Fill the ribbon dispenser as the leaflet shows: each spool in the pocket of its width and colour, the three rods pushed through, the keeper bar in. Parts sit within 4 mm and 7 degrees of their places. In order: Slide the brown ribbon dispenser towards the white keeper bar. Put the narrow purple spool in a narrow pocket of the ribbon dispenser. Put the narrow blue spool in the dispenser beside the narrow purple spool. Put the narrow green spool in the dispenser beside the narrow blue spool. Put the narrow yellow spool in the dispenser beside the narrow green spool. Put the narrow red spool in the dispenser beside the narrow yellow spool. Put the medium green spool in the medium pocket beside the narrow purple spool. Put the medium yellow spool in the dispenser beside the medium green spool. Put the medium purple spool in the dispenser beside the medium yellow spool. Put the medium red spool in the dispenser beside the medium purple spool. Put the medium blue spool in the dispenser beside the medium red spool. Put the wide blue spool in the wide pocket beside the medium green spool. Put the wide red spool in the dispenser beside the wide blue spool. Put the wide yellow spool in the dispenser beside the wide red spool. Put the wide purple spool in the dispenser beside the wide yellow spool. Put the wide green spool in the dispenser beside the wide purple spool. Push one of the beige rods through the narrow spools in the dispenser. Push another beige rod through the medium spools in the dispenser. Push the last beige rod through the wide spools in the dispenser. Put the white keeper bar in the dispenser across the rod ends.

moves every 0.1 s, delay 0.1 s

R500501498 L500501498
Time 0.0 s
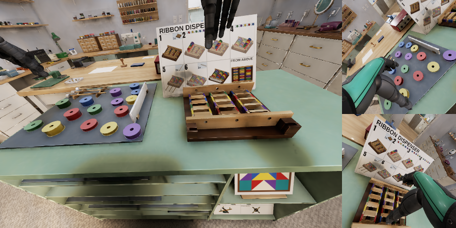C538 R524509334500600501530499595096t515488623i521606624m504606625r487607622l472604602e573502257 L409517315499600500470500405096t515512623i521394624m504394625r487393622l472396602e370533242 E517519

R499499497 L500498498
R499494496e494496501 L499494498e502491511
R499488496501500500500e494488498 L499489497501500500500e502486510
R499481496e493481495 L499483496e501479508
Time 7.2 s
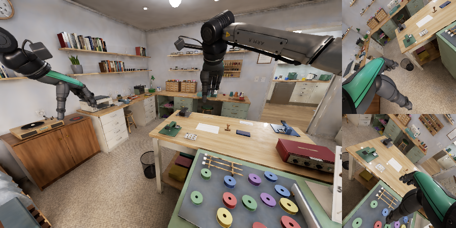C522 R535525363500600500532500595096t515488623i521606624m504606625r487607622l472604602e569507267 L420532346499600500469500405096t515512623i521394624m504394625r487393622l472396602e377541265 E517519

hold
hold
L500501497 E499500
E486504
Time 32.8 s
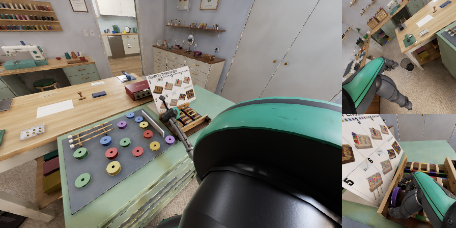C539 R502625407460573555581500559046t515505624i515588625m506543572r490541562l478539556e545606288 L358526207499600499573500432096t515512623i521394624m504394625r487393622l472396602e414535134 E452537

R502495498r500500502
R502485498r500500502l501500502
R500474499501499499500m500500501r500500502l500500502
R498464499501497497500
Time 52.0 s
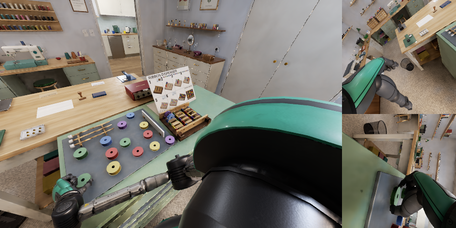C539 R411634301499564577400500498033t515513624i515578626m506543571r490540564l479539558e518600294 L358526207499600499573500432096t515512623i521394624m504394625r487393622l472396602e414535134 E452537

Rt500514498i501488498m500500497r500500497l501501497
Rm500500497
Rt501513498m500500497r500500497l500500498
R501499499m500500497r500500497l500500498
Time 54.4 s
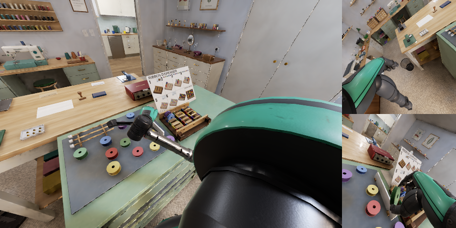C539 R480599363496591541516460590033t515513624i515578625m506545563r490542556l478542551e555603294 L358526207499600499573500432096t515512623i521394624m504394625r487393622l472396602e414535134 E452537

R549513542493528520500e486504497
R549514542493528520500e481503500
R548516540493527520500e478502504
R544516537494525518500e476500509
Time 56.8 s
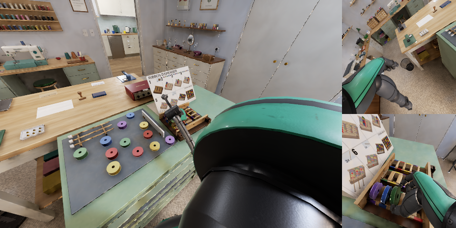C539 R512623393469585543581500558033t515513624i515578625m506545563r490542556l478542551e551607282 L358526207499600499573500432096t515512623i521394624m504394625r487393622l472396602e414535134 E452537

R505509495509500506500e504501495
R504509495507500506500e504500498
R503505497504500504500
R502502498
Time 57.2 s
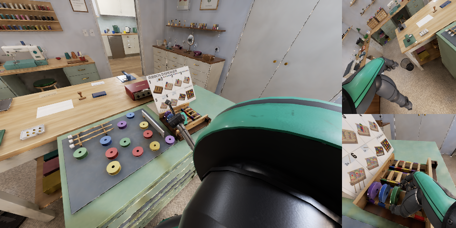C539 R513625392463578551581500558033t515513624i515578625m506545563r490542556l478542551e556607277 L358526207499600499573500432096t515512623i521394624m504394625r487393622l472396602e414535134 E452537

hold
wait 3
R501502498
hold
hold
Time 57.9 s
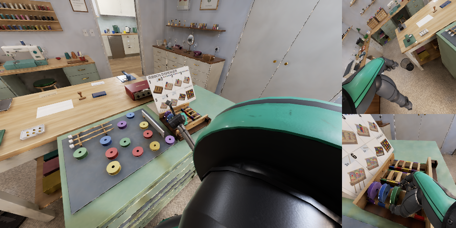C539 R513626392463578551581500558033t515513624i515578625m506545563r490542556l478542551e556607276 L358526207499600499573500432096t515512623i521394624m504394625r487393622l472396602e414535134 E452537

hold
Rt500507500i501494500
Rt500501500i500499500
Rt500499500i500501500
Rt500498500i500502500
Rt500498500i500502500
Rt500497500i500503500
Rt500493500i500508500m500499504r500500503l501498502
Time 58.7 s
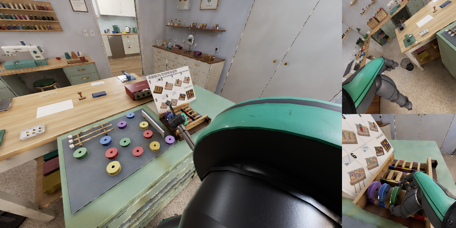C539 R513626392463578551581500558038t515510625i515581625m506545563r490542556l478542551e556607276 L358526207499600499573500432096t515512623i521394624m504394625r487393622l472396602e414535134 E452537

Rt500494500m500498507r500499504l500499503
Rm500498508r500497505l501498505
Rm500500506r500499506l500499503
Rm500501505l501498504
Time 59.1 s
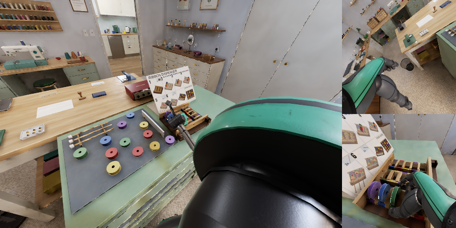C539 R513626392463578551581500558046t515504625i515588625m506542571r490540562l479540555e556607276 L358526207499600499573500432096t515512623i521394624m504394625r487393622l472396602e414535134 E452537

Rt500501500r500501503
R502496499r500500502l501499503
R502487499r500500502l500500502
R501475498500499499500
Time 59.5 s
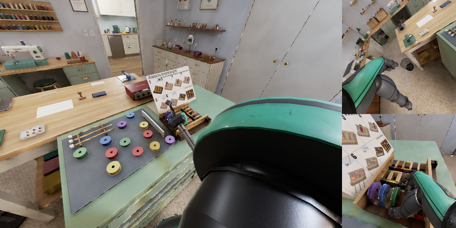C539 R513623392463578551581500558046t515505625i515589625m506543574r490540565l479539559e556607277 L358526207499600499573500432096t515512623i521394624m504394625r487393622l472396602e414535134 E452537

R499465497500498498500e491497523
R496464492500493492500
R490473485500487483500
R486485480500482476500
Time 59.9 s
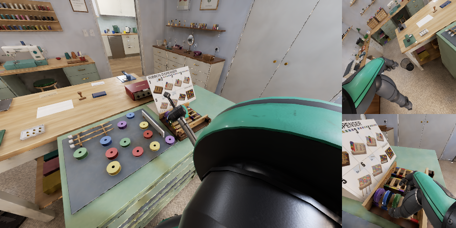C539 R511609388468582548574490566046t515505625i515589625m506544574r490540566l479539559e558606281 L358526207499600499573500432096t515512623i521394624m504394625r487393622l472396602e414535134 E452537

R484493478500479474500
R484498477500478473500
R484501476500478473500e509490524
R484503476500479473500e507489526
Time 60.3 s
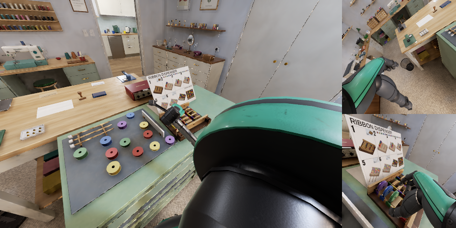C539 R504607379490591541542467584046t515505625i515589625m506544574r490540566l479539559e567602286 L358526207499600499573500432096t515512623i521394624m504394625r487393622l472396602e414535134 E452537

R484505476500479474500e503490526
R484506476500478474500
R484508476500478473500
R484510476500479473500
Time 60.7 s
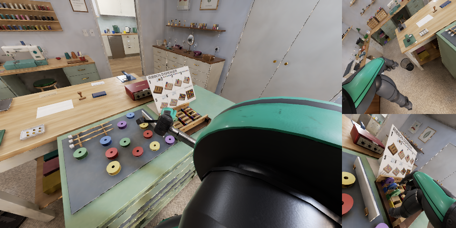C539 R497609369513590542498458591046t515505625i515589625m506544574r490540566l479539559e573597292 L358526207499600499573500432096t515512623i521394624m504394625r487393622l472396602e414535134 E452537

R484511476500479473500
R484512475500479473500
R484513475499479473500
R484514475499478474500
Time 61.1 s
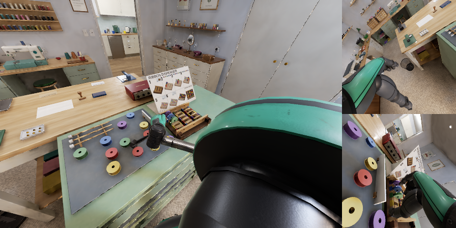C539 R490614360535580549456468584046t515505625i515589625m506544574r490540566l479539559e572594299 L358526207499600499573500432096t515512623i521394624m504394625r487393622l472396602e414535134 E452537

R485515475500478474500
R487515477500480475500
R488513479500483478500
R491511483499486483500
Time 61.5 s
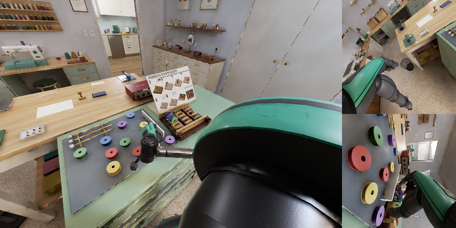C539 R484619351546565561426490566046t515505625i515589625m506544574r490540566l479539559e569593303 L358526207499600499573500432096t515512623i521394624m504394625r487393622l472396602e414535134 E452537

R494508488499490488500
R498505493500494493500
hold
hold
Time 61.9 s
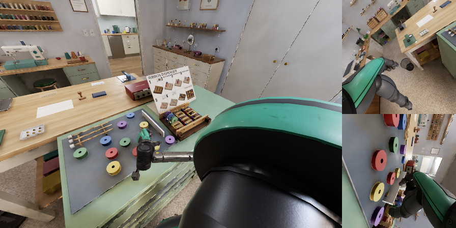C539 R482620348547559565419500559046t515505625i515589625m506544574r490540566l479539559e567593304 L358526207499600499573500432096t515512623i521394624m504394625r487393622l472396602e414535134 E452537

hold
hold
R501509497e487504502
R501516495e487505500
R502521495499501501500e487507498
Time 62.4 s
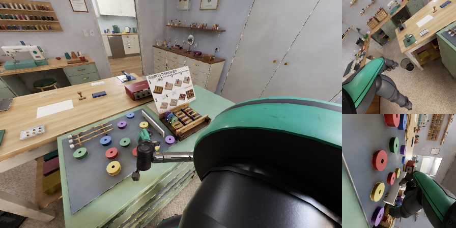C539 R482623347547560565419500559046t515505625i515589625m506544574r490540566l479539559e567593304 L358526207499600499573500432096t515512623i521394624m504394625r487393622l472396602e414535134 E452537

R502522495
R502521495
R502517497
R502514499
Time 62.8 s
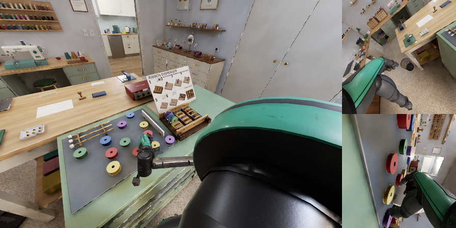C539 R482631345547561564420500559046t515505625i515589625m506544574r490540566l479539559e567595302 L358526207499600499573500432096t515512623i521394624m504394625r487393622l472396602e414535134 E452537

R502511499
R501507499
hold
hold
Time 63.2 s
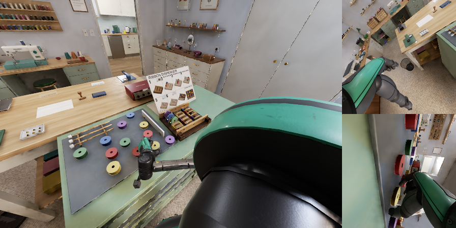C539 R482635346547561564420500559046t515505625i515589625m506544574r490540566l479539559e567595301 L358526207499600499573500432096t515512623i521394624m504394625r487393622l472396602e414535134 E452537

hold
hold
hold
R502500500
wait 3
Rt500504500i500495500
Rt500510500i500489500
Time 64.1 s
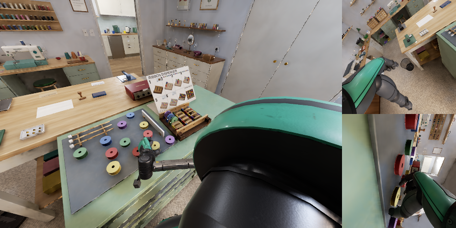C539 R482634346547561564419500559045t515506625i515588625m506544574r490540566l479539559e567595301 L358526207499600499573500432096t515512623i521394624m504394625r487393622l472396602e414535134 E452537

Rt500510500i500489500
Rt500510500i500489500
Rt500498500i500499500
Rt501502499i501495499r500500499
Rt501507499i501491499m500500497r500500497l500500498
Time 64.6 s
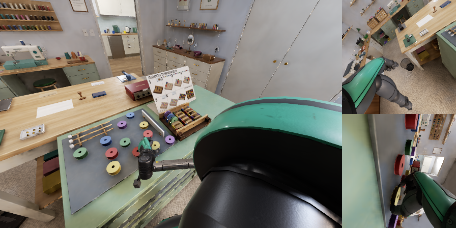C539 R482634346547561564419500559035t514511625i514579626m506544574r490540566l479539559e567595301 L358526207499600499573500432096t515512623i521394624m504394625r487393622l472396602e414535134 E452537

Rt501512499i501489499l501500497
Rm500500497r500500497
Rt500514499i501488499m500500497r500500497l501501497
Rm500500497r500500497
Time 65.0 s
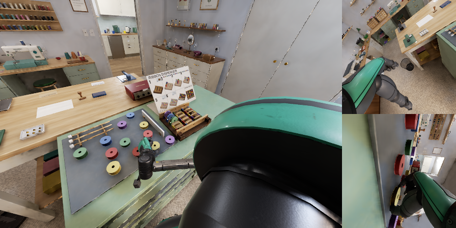C539 R482634346547561564420500559033t515513624i515578626m506544571r490540563l479539557e567595301 L358526207499600499573500432096t515512623i521394624m504394625r487393622l472396602e414535134 E452537

Ri501487498m500500497r500500497l500500498
Rm500500497r500500497l500500498
R502495499
R502486499t501512499m500500497r500501497l500501498
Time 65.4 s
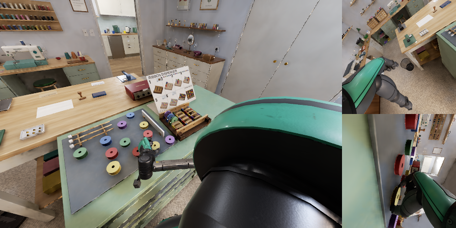C539 R482633346547561564419500559033t515513624i514578625m506544567r490540559l479540553e567595301 L358526207499600499573500432096t515512623i521394624m504394625r487393622l472396602e414535134 E452537

R503474501500502501500
R505463504500505504500
R509460509501511510500m500501498r499501499l500501499
R516464516501518517500
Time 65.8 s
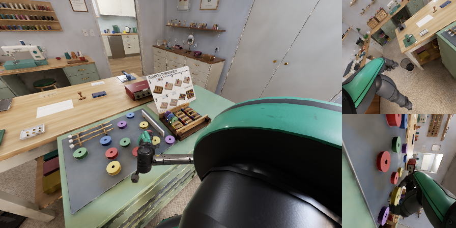C539 R484620348547564560424494565033t515512625i514577625m506544564r490541557l479541552e568594303 L358526207499600499573500432096t515512623i521394624m504394625r487393622l472396602e414535134 E452537

R521471521500523522500e490504500
R523475523500526524500i502488498r500501499l500501499e488506499
R523479524500527524500e484508497
R523483523500527524500
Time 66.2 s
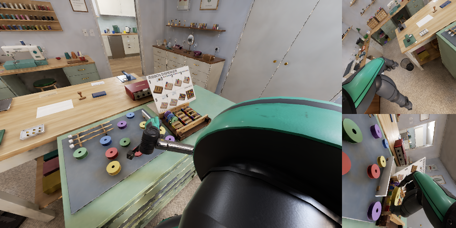C539 R492609356541580544458474587033t515512625i515577625m506545563r490542556l478542551e569595301 L358526207499600499573500432096t515512623i521394624m504394625r487393622l472396602e414535134 E452537

R524487523500526524500
R524491523501526524500
R524495523501526524500
R524499522500526524500
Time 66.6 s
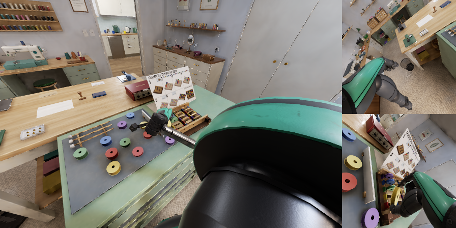C539 R501604366525592532504466594033t515512625i515577625m506545563r490543556l478542551e566599295 L358526207499600499573500432096t515512623i521394624m504394625r487393622l472396602e414535134 E452537

R524501522500526524500
R524503522500527524500
R524505522500527524500e470508501
R524507521501526524500e470506503
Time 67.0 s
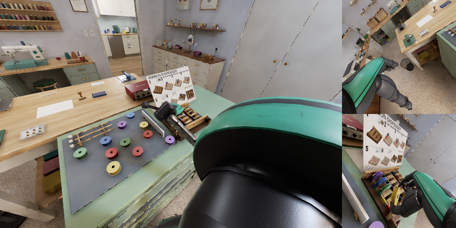C539 R510605375502597526549477584033t515512625i515577625m506545563r490543556l478542551e559603289 L358526207499600499573500432096t515512623i521394624m504394625r487393622l472396602e414535134 E452537

R522508520501524523500e471505504
R520509517500522520500
R516507514500517516500
R512505509500512511500
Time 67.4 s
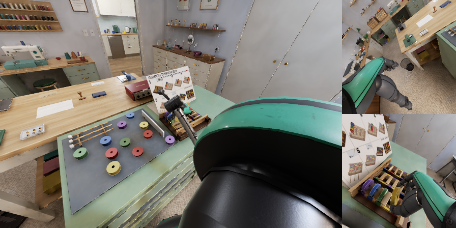C539 R517608383482594529577495564033t515512625i515577625m506545563r490543556l478542551e552606287 L358526207499600499573500432096t515512623i521394624m504394625r487393622l472396602e414535134 E452537

R507504504500507506500
hold
R502501499501501501500
hold
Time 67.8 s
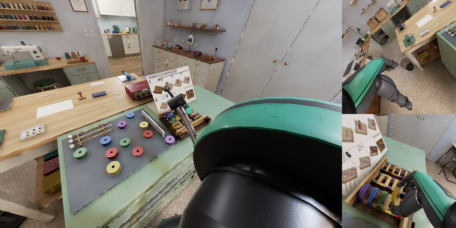C539 R518608385478593531581500559033t515512625i515577625m506545563r490543556l478542551e550606287 L358526207499600499573500432096t515512623i521394624m504394625r487393622l472396602e414535134 E452537

R501501499500500500500
R500506500
R500515501
R499522501501500501500
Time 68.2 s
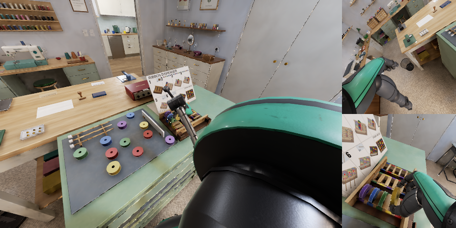C539 R518611385478593531581499559033t515512625i515577625m506545563r490543556l478542551e550606286 L358526207499600499573500432096t515512623i521394624m504394625r487393622l472396602e414535134 E452537

R498525502
R499523501501500501500
R500517500
R501511499
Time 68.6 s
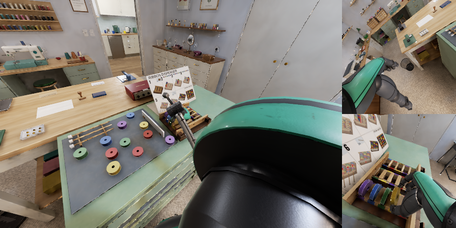C539 R517620386477592532581500559033t515512625i515577625m506545563r490543556l478542551e550607283 L358526207499600499573500432096t515512623i521394624m504394625r487393622l472396602e414535134 E452537

R501507500
R501505499503500502500e496498508
R503505496506500504500e503499502
R505506494508500506500e512499498
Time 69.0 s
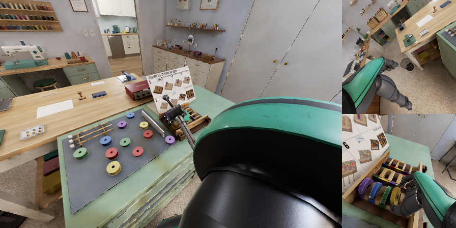C539 R517622386475590536581499559033t515512625i515577625m506545563r490543556l478542551e553607280 L358526207499600499573500432096t515512623i521394624m504394625r487393622l472396602e414535134 E452537

R505508494509500507500e513499496
R505509494509500507500e509499495
R504509495508500507500e506499496
R503507496506500505500e502499501
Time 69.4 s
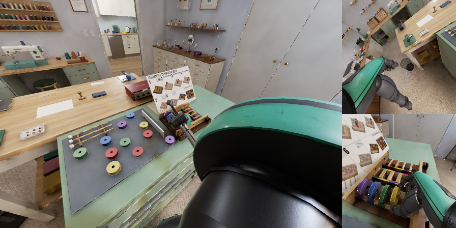C539 R518624385467582547581499558033t515512625i515577625m506545563r490543556l478542551e561606273 L358526207499600499573500432096t515512623i521394624m504394625r487393622l472396602e414535134 E452537

R502504497
R502502498501500501500
hold
hold
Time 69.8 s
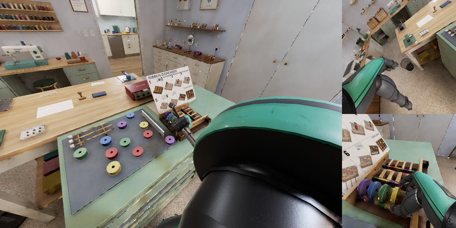C539 R518625385466580549581499559033t515512625i515577625m506545563r490543556l478542551e563606272 L358526207499600499573500432096t515512623i521394624m504394625r487393622l472396602e414535134 E452537

Rt500506500i500494500
Rt500501500i500499500
Rt500499500i500501500
Rt500498500i500501500
Rt500498500i500502500
Rt500497500i500503500
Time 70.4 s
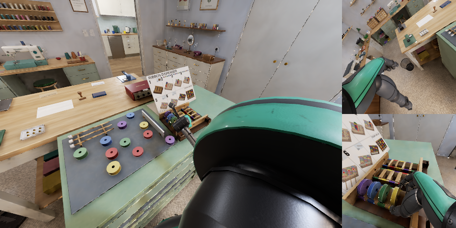C539 R518625385466580549581499559037t515510625i515580626m506545563r490543556l478542551e563606272 L358526207499600499573500432096t515512623i521394624m504394625r487393622l472396602e414535134 E452537

Rt500493500i500509500m500499504r500500503l500498503
Rt500495500m500499507r500499504l500498504
Rm500498507r500498507l501498508
Rm500500506
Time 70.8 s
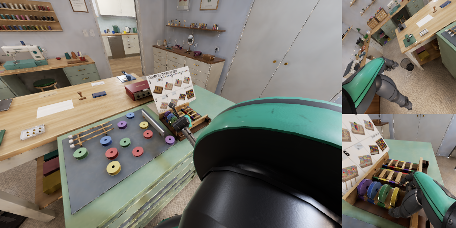C539 R518625385466580549581499558046t515505625i515588626m506543569r490541560l478540554e563606272 L358526207499600499573500432096t515512623i521394624m504394625r487393622l472396602e414535134 E452537

Rm500500505r500500504l501499506
Rr500500502l500500506
R501497500r500500502l500500506
R501487500
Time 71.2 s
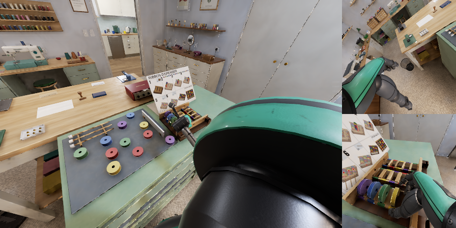C539 R518624385466581548581499558046t515504625i515588626m506543574r490541565l479539562e562606272 L358526207499600499573500432096t515512623i521394624m504394625r487393622l472396602e414535134 E452537

R500473499501499500500t500501500r500499501l500500501
R498463496500497498500l500501498
R491464491501492491500l500501497e496497528
R482474483502484483500l500500498e505494528
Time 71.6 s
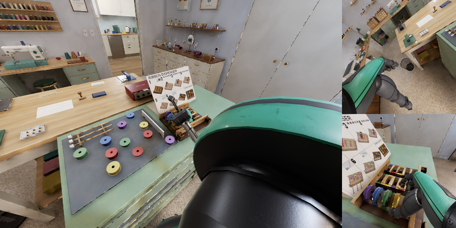C539 R516611383468582548578494563046t515505625i515588626m506543574r490540566l479540562e563605276 L358526207499600499573500432096t515512623i521394624m504394625r487393622l472396602e414535134 E452537

R475487477503479476500l500500499e509492525
R471495475504476474500l500499499e508492525
R470500474504475473500e506491527
R470502474503475473500e501492529
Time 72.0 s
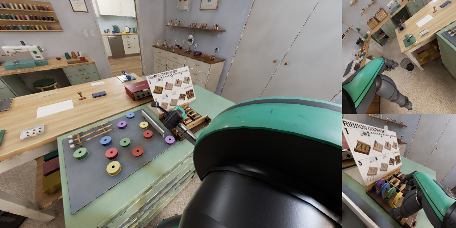C539 R504607373485589544546467582046t515505625i515588626m506543574r490540566l478539560e571601282 L358526207499600499573500432096t515512623i521394624m504394625r487393622l472396602e414535134 E452537

R471503473503476473500e497492530
R471505473503476474500e493493530
R470507473503475474500
R470508474503475474500
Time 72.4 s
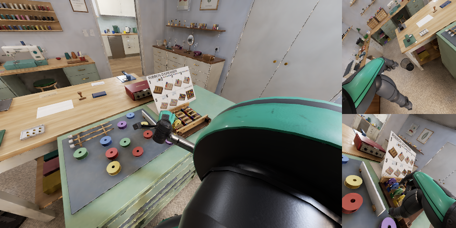C539 R492608362505589546499454589046t515505625i515588626m506543574r490540566l478539560e574597291 L358526207499600499573500432096t515512623i521394624m504394625r487393622l472396602e414535134 E452537

R471510473504475473500
R471512473504475473500
R470513473503475474500
R470513473503475474500
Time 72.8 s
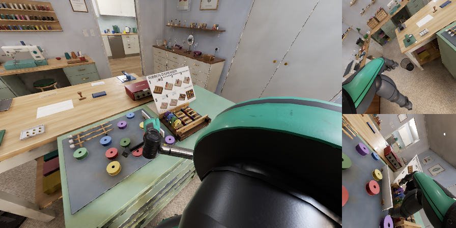C539 R479612352521581555451460577046t515505625i515588626m506543574r490540566l478539560e570595299 L358526207499600499573500432096t515512623i521394624m504394625r487393622l472396602e414535134 E452537

R471514473503475474500
R471515473503476474500e466504516
R472514474503477475500
R476513477502480478500
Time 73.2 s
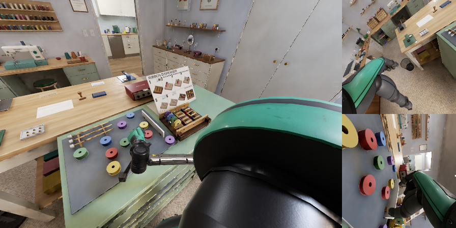C539 R467617342529567568417483553046t515505625i515588626m506543574r490540566l478539560e562596304 L358526207499600499573500432096t515512623i521394624m504394625r487393622l472396602e414535134 E452537

R481511481501484483500
R487508487501488489500
R493505492501493494500
R498502496500497498500
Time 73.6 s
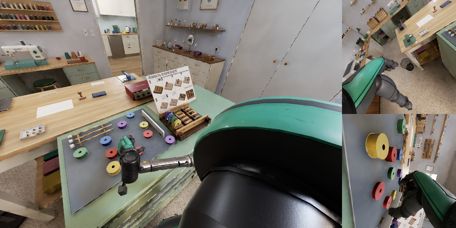C539 R461620336529560574407499537046t515505625i515588626m506543574r490540566l478539560e556597305 L358526207499600499573500432096t515512623i521394624m504394625r487393622l472396602e414535134 E452537

hold
hold
hold
R502508499
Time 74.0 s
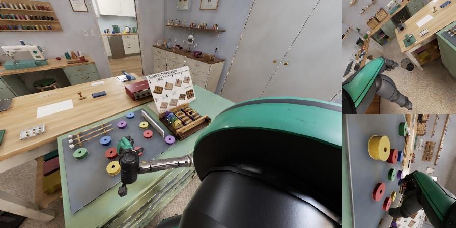C539 R461620336529561574407500536046t515505625i515588626m506543574r490540566l478539560e556597305 L358526207499600499573500432096t515512623i521394624m504394625r487393622l472396602e414535134 E452537

R502516499
R502522499
R502523499
R502520499
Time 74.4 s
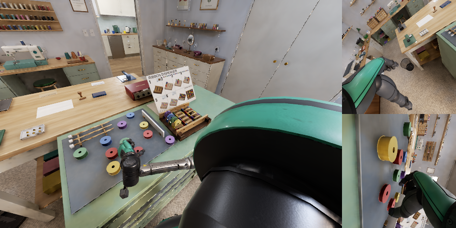C539 R461628336529561574407500536046t515505625i515588626m506543574r490540566l478539560e557597303 L358526207499600499573500432096t515512623i521394624m504394625r487393622l472396602e414535134 E452537

R502516499
R502514499
R502512499
hold
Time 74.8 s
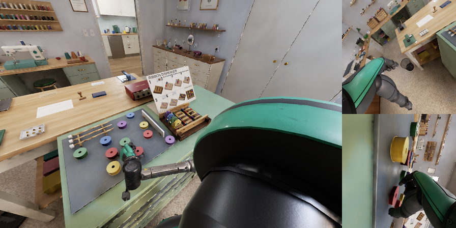C539 R461634336529561574407500536046t515505625i515588626m506543574r490540566l478539560e557598302 L358526207499600499573500432096t515512623i521394624m504394625r487393622l472396602e414535134 E452537

R501503499
R501501499
hold
Rt500501500i500498500
Rt500507500i500493500
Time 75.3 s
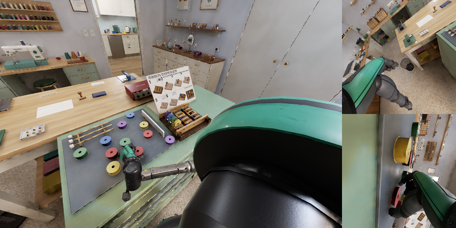C539 R461634336529561574407500536045t515505625i515588626m506543574r490540566l478539560e557598302 L358526207499600499573500432096t515512623i521394624m504394625r487393622l472396602e414535134 E452537

Rt500511500i500489500
Rt500510500i500489500
Rt500510500i500489500
Rt500499500i500498500l501500499
